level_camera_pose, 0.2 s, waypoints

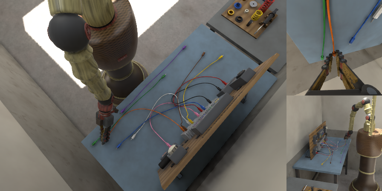R -266 1001 21, -16 67 -73, 82 -32 -48, 12. Base. Camera 1046, -4 96 27, 100 4 0
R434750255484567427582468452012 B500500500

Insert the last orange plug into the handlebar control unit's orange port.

R439742257494568427589471466000
